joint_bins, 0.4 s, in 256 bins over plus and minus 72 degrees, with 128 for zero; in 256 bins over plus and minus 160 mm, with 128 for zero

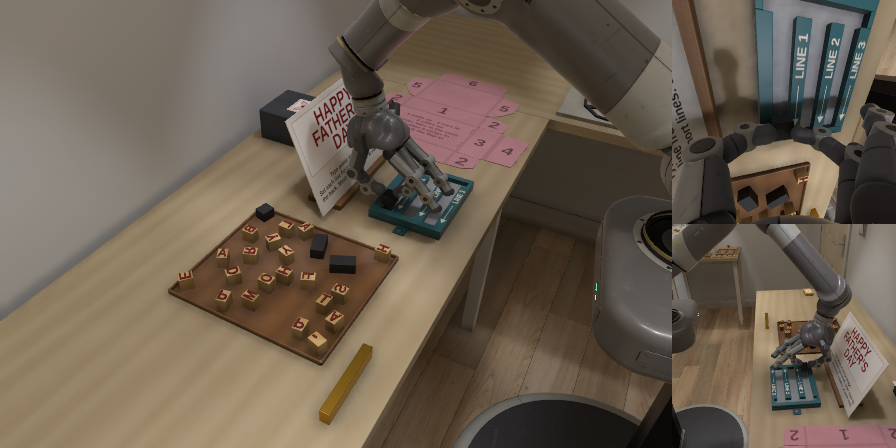R joints -13 48 -44 99 9 75 125, 521 -169 42, -28 5 -96, -95 14 28, 17, tips 0 -21 157, 30 106 171, 0 19 160, -30 105 171. Torso joints 693. Camera 294 713 697, 28 -73 -63, -93 -36 0

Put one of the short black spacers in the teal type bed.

127 125 129 133 132 120 129 4 128 128 128 128 128 128 128 128 128 128 128 128 128
